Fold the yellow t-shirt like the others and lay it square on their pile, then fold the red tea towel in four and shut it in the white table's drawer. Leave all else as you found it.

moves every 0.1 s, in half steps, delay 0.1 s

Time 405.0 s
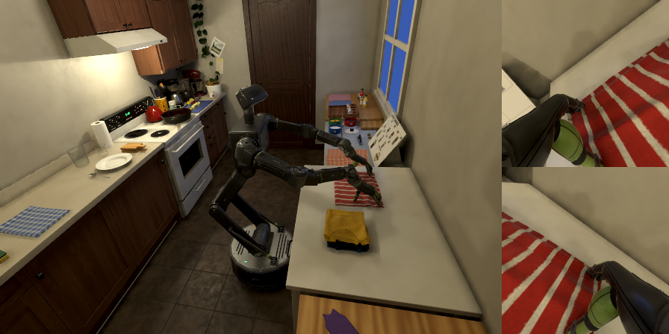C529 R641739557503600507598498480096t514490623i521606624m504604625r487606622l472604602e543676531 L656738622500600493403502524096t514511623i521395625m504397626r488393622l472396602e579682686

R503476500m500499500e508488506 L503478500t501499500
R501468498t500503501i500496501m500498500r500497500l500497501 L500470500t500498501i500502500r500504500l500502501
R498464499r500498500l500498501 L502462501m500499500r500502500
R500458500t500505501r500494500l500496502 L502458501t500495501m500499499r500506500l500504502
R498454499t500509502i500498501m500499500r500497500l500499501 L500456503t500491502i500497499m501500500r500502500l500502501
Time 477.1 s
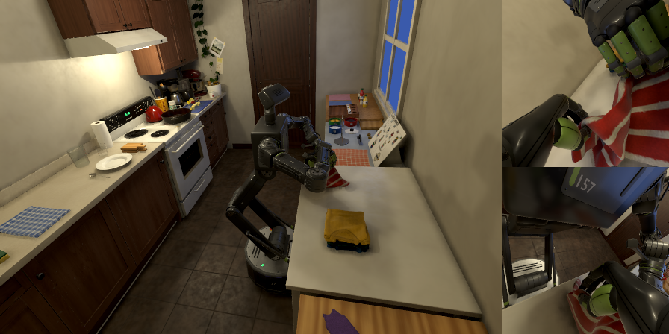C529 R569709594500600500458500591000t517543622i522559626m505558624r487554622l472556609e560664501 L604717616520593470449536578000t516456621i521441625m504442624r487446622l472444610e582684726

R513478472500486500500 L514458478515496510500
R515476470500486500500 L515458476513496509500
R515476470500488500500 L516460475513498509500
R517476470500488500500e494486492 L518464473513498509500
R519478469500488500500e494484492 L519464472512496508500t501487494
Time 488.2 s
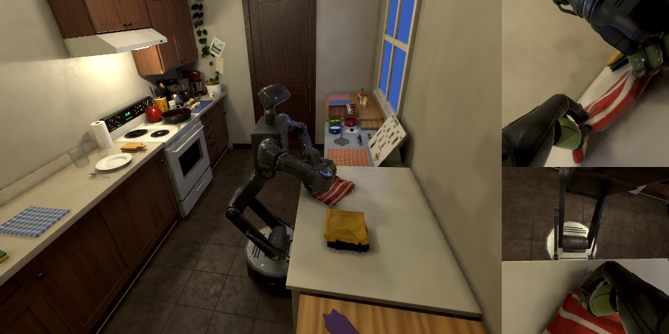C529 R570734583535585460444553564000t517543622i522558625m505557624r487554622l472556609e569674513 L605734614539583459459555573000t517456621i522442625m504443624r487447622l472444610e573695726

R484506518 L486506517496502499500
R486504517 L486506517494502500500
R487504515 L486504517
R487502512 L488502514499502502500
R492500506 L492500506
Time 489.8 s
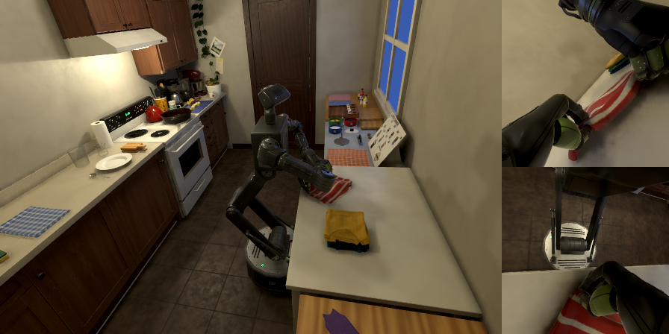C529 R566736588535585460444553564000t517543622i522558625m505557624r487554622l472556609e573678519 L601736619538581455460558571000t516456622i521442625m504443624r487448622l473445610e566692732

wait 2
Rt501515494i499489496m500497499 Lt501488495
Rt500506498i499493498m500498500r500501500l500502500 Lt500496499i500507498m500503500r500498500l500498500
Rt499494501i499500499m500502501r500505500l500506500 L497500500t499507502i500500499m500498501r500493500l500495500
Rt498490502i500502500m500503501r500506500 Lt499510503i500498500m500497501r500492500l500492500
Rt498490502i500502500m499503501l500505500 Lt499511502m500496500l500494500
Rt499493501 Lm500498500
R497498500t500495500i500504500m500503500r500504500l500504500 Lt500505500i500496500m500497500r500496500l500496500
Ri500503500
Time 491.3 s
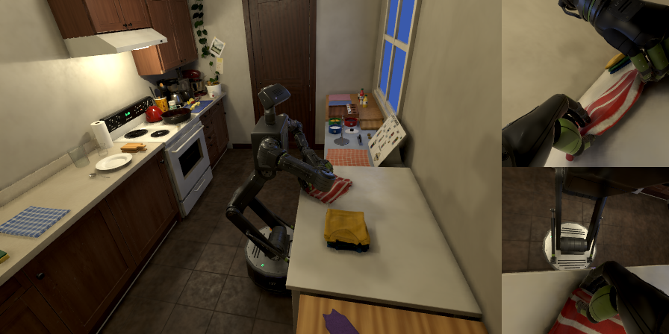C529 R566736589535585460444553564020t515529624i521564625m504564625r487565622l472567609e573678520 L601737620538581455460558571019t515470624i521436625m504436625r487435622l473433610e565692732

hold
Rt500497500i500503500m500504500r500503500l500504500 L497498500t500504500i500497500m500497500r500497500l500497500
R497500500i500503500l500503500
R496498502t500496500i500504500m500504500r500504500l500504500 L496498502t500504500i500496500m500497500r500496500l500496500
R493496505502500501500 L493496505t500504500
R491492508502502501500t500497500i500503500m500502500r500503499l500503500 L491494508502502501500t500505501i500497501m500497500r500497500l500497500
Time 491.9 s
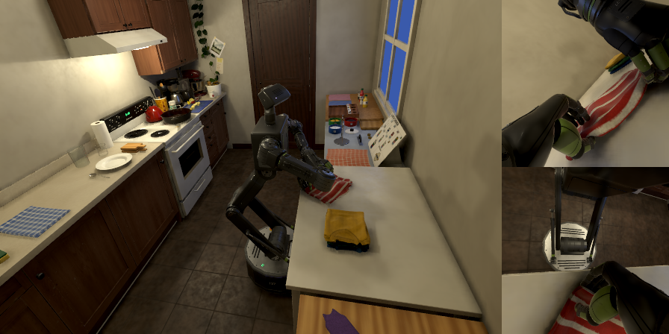C529 R565736589535585460444553564030t515525624i521569625m504570625r487570622l472572609e573678520 L600737620538581455460558571028t515474624i521431625m504431626r487430622l473428610e565692732

R488488511503504503500 L491490511505504504500t500505501
R488486511503504503500t500497500i500503500m500503500r500503500l500502500 L490488512505506507500i500498500m500497500r500497500l500497500
R488484511505504504500m500502500 L490484515505506507500t500501500
R489482509506506502500t500497500i500502500m500503500r500502500l500502500 L491484513506506505500t500501500i500498500m500498500r500498500l500497500
R492480506506508502500 L495482512508506506500i500498500
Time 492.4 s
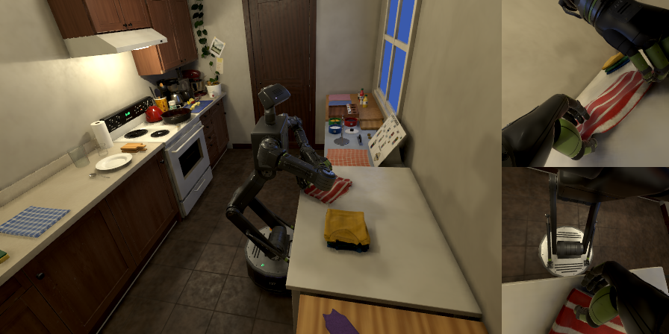C529 R563733592531587462445549567036t514521624i521573625m504573625r487573622l472575609e574678522 L598734624532584456461554575037t515479625i521428625m504427626r487426622l473425610e565686735

R495480503505508504500i500502500m500502500r500502500l500502500 L501482511510506506500t500502500i500497500m500498500r500498500
R497480500505508504500t501499500 L506480508512506508500
R498480496507508504500t501498500m500501500l500502500 L513476506513506509500t500502500i500498500m500498500r500498500l500498500
R501478493509508505500 L520474507515508510500
R501476490509510505500t500498500i500501500m500501500r500501500 L525470505518508510500t500502500i500498500m500498500r500498500l500498500
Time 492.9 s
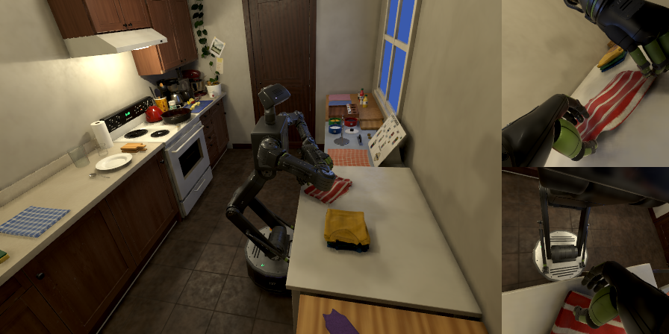C529 R562728593525590465449543574041t515519624i521575625m504575625r487575622l472577609e573677519 L600729627524590464462543582041t515481625i521425626m504425626r487424622l473422610e570676737

R501474490509512505500m500501500 L527468502518506510500i500499500
R502474488509514505500t500499500i500502500m500502500r500502500l500501500 L527468499518506510500t501502500i500498500m500498500r500498500l500498500
R503472487510516506500t500499500m500501500 L525468498518504510500
R503470484512516508500t500498500m500501500r500502500l500502500 L524468497518502510500t500502500
R503470481513516506500m500501500 L522470493515502510500e535472480
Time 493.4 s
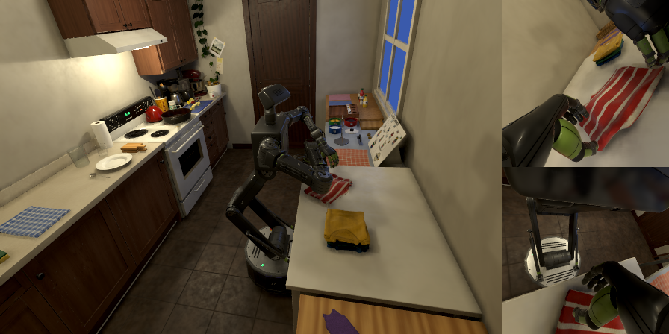C529 R563721590515594470456533584044t515517624i521577625m504577625r487577622l472579609e568674511 L608721628514597478463526589046t515483625i521423626m504422626r487422622l473420610e578667734

R504468480513518506500i500501500l501502500 L521470491512502508500i500499500m500499500r500499500l500499500
R505466478513518506500m500501500 L521468491512500508500
R507466477515520505500t500499500i500502500m500502500r500501500l500501500 L521468491512500508500t500501500i500499500r500498500
R508464472516520503500m500501500 L521468491513500506500i500499500
R509462471517522504500t500498500i500502500m500502500r500502500l500501500 L522468493512500505500t500501500i500499500m500499500l500499499
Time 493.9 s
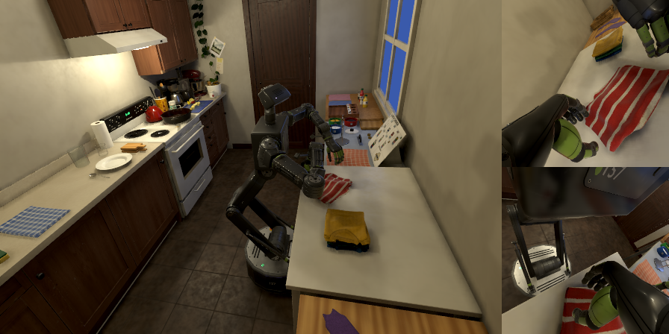C529 R564712585506598482470519593048t515516624i521578625m504579625r487578622l473581610e557671500 L614713627506599490462512592048t515485625i521422626m504421626r487421622l472419610e587660729

R509462468517522504500m500501500 L523468491510500506500i500499500
R510460467519522503500t500498500r500502500l500502500 L522468493510500506500t500501500i500499500m500498500r500499500l500498500
R511460465519524503500m500501500 L522466493510500506500
R511468472516520503500 L518474494507500504500
R503484487
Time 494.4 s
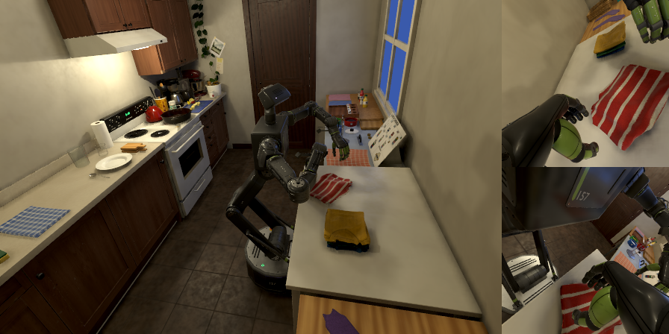C529 R567702577500600498490502600051t515513624i521580625m504580625r487581622l472583610e539667489 L620705625500600500462501592051t515486625i521420625m503419626r487419622l472417609e594656722

L500496500
hold
R499498502
hold
B499500499
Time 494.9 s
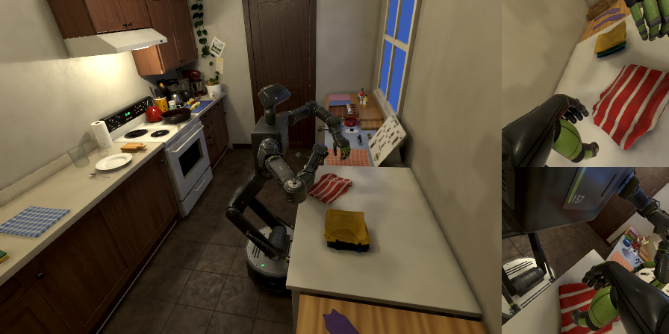C529 R568701576500600500492500600052t515513624i521580625m504580625r487581622l472583610e535667488 L621704625500600500462500592051t515486625i521420625m503419626r487419622l472417610e595655721

B492498491
B479495476
B464493459
B452491445
B445490437
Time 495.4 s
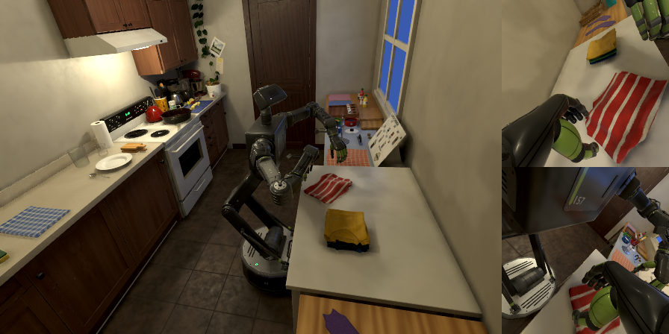C529 R553701572499600500501500600052t515513624i521580625m504580625r487581622l472583610e518666487 L611705616500600500470500595051t515486625i521420625m503419626r487419622l472417610e593655716

B443490435
B446491439
B454492447
B465493460
R507500501500500500500 B479496476
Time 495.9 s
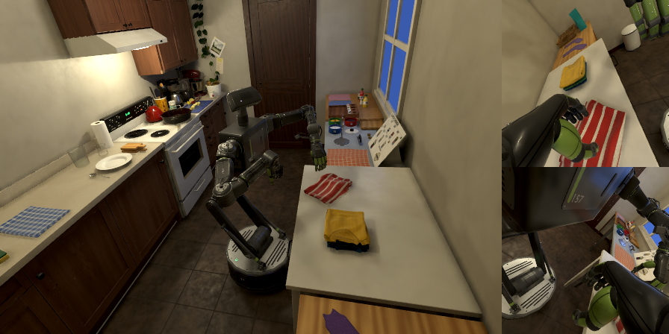C529 R512701567500600500523500597052t515513624i521580625m504580625r487581622l472583610e459667493 L578704598501600500492500600051t515486625i521420625m503419626r487419622l472417610e584655698

hold
hold
hold
hold
hold
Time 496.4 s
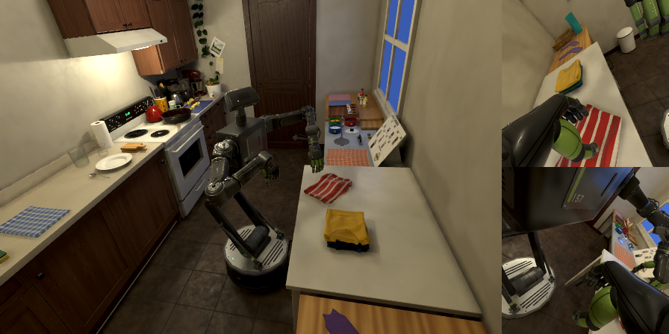C529 R509701567500600500526500597052t515513624i521580625m504580625r487581622l472583610e449667495 L576705596500600500495500600051t515486625i521420625m503419626r487419622l472417610e582655695

hold
hold
hold
hold
hold
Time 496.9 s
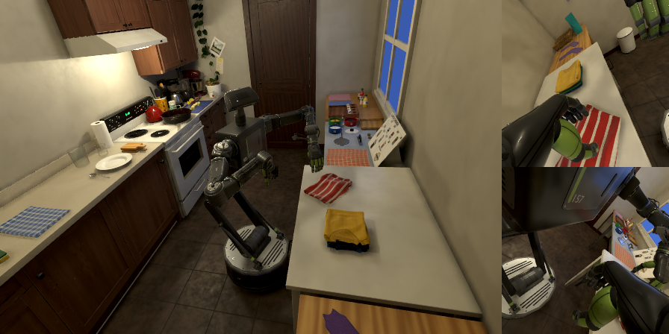C529 R509701567500600500526500597052t515513624i521580625m504580625r487581622l472583610e449667495 L575704596500600500495500600051t515486625i521420625m503419626r487419622l472417610e582655696

R498504477504512498500
R498512453508526497500t500501500m500499500r500499500l500499500
R497516445511530496500
R497516445511530493500t500502500i500499500
R500516445511530493500t500501500
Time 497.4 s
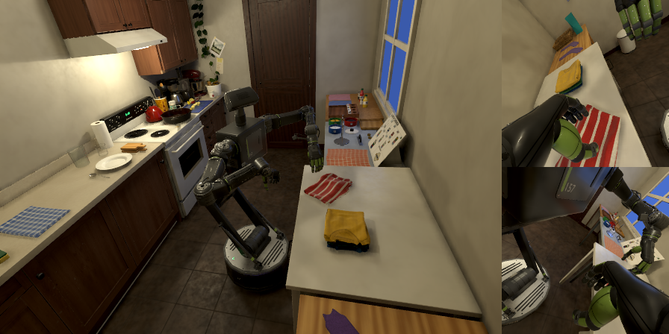C529 R509704558503600507542493590051t515514624i521580625m504580625r487580622l472582610e436666496 L575704596500600500495500600051t515486625i521420625m503419626r487419622l472417610e582655696

R500518448508528494500t500501500l500499500
R500520450509528492500m500499500
R499520452509530492500t500501500r500499500
R498520453509530492500
R496522455509528489500t500501500i500499500
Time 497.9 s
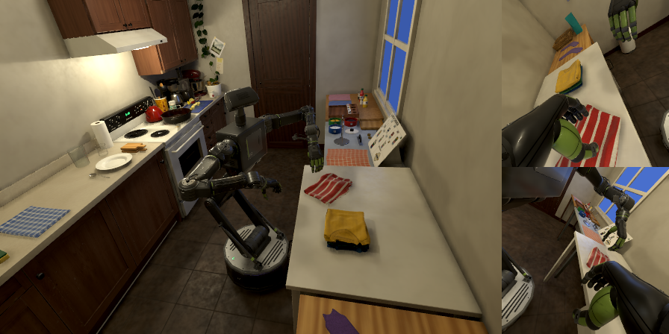C529 R510710544512598514565481574049t515515624i521579625m504579625r487580622l472581610e418661501 L575704596500600500495500600051t515486625i521420625m503419626r487419622l472417610e582655696

R495522456509528489500
R496522462508526491500
R498512477504516493500
R498504493
R499498502
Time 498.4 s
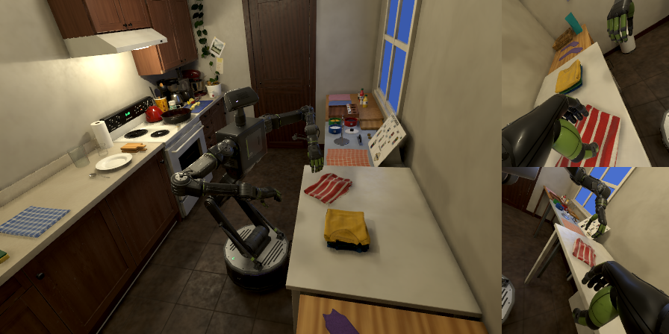C529 R510715535523596518576471558048t515516624i521578625m504579625r487579622l472581610e409656505 L575704596500600500495500600051t515486625i521420625m503419626r487419622l472417610e582655695

hold
R500496503499498502500
hold
hold
hold
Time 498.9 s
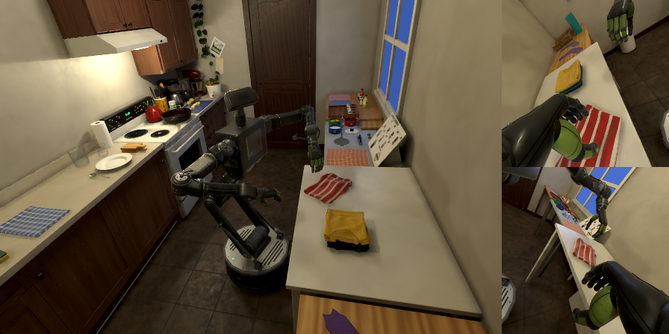C529 R510715535522596517576472559048t515516624i521578625m504579625r487579622l472581610e409656505 L575704596500600500495500600051t515486625i521420625m503419626r487419622l472417610e582655695

R499498504
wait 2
R500498503
R500498503500498500500
R500498503
R500498503
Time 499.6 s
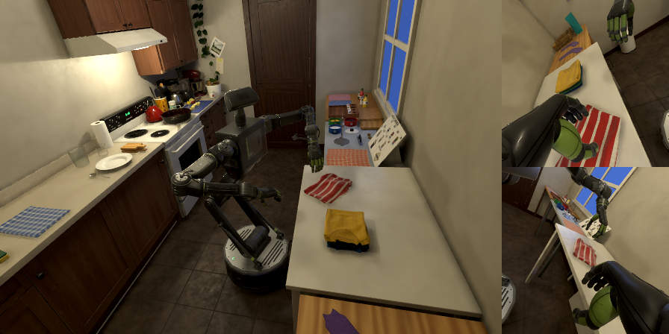C529 R510715535522596518575472559048t515516624i521578625m504579625r487579622l472581610e409657505 L575704596500600500495500600051t515486625i521420625m503419626r487419622l472417610e582655695

R502498504
hold
R499498504e500500500
Re500500500
Rm500499500r500499500e487568512
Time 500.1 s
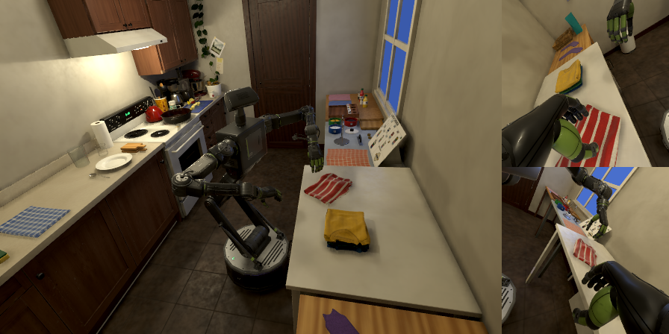C529 R510715536522596518575472559048t515516624i521578625m504579625r487579622l472581610e410657505 L575704596500600500495500600051t515486625i521420625m503419626r487419622l472417610e582655695

R498506493503506497500l500499500e475598526
R495518475506518492500e454630548
R489528448510536485500
R477538425511550481500
R465548405513562479500
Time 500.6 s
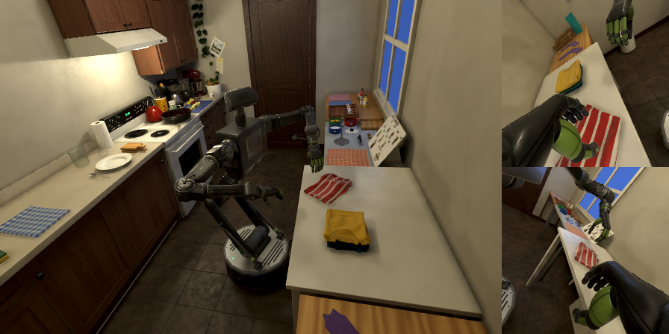C529 R513715539525595521572468561047t515516624i521578625m504578625r487578622l472580610e412666504 L575704596500600500495500600051t515486625i521420625m503419626r487419622l472417610e582655695

R454558390511568481500
R450564389508568481500
R456560410507558482500
R479542453504536483500
R501532472501524483500
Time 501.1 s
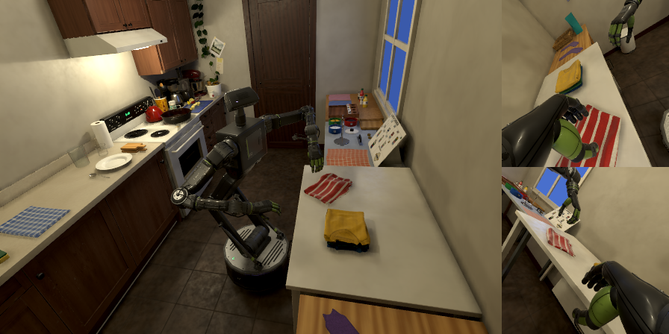C529 R508726521547587514584451523047t515516624i521578625m504578625r487578622l472580610e395692528 L574704596500600500495500600051t515486625i521420625m503419626r487419622l472417610e582655696

R499536473501526483500e498550561
R498536475501526480500e503554568
R494536476501526480500
R492538475500526482500
R494540476498524480500
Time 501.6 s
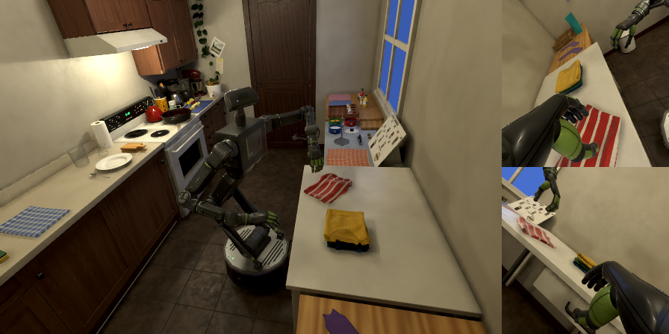C529 R508736513564577502577436503047t515516624i521578625m504578625r487578622l472580610e395707546 L575704596500600500495500600051t515486625i521420625m503419626r487419622l472417610e582655695

R495540478498524480500
R494540479497526479500
R493542481496526480500
R495532488496518486500
R498514496498508493500
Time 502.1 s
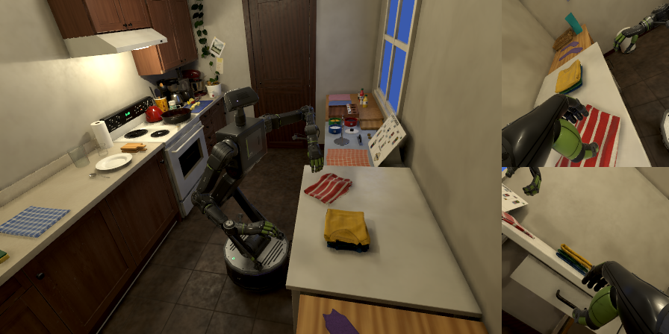C529 R507747506575564484563423487047t515516624i521578625m504578625r487578622l472580610e408723569 L575704596500600500495500600051t515486625i521420625m503419626r487419622l472417610e582655695

hold
hold
hold
hold
hold
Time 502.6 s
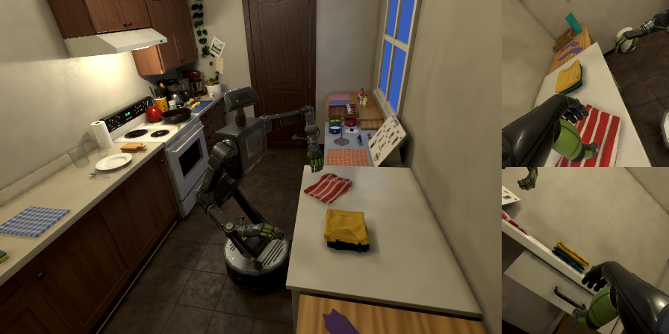C529 R507749506577561481560421486047t515516624i521578625m504578625r487578622l472580610e411725572 L575704596500600500495500600051t515486625i521420625m503419626r487419622l472417610e582655695

R502498501
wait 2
R500500500t500501500i500499500m500499500r500499500
R510504498t500504500i500498500l500499500
R520508496t500500501i499500500m500499500
R525512495t500504500i500497500m500499500
R525512495t500501500i500499500r500499500l500499500
